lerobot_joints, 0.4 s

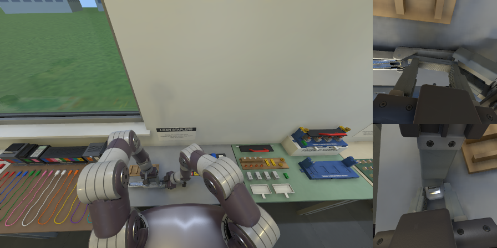R joints -34 59 49 68 -58 -45 3, 338 158 19, 1 73 -68, 100 -1 1, 33. L joints 8 37 58 75 13 26 -22, 340 207 44, -24 -13 -96, -2 -99 14, 56. Torso joints 796. Base. Camera 24 -1 895, 71 -2 -70, -3 -100 0
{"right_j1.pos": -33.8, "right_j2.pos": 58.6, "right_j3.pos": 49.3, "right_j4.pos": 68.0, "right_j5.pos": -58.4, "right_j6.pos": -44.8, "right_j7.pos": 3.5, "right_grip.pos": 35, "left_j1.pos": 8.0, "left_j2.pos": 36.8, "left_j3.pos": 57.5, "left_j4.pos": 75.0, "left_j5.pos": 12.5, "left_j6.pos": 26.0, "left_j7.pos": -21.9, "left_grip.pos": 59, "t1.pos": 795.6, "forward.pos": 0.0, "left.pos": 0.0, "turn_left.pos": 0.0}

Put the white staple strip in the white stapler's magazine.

{"right_j1.pos": -33.9, "right_j2.pos": 58.8, "right_j3.pos": 49.2, "right_j4.pos": 67.9, "right_j5.pos": -58.3, "right_j6.pos": -44.7, "right_j7.pos": 3.5, "right_grip.pos": 0, "left_j1.pos": 9.8, "left_j2.pos": 20.9, "left_j3.pos": 78.2, "left_j4.pos": 72.6, "left_j5.pos": 37.5, "left_j6.pos": 12.2, "left_j7.pos": -47.9, "left_grip.pos": 56, "t1.pos": 795.4, "forward.pos": -0.1, "left.pos": 0.0, "turn_left.pos": 0.0}
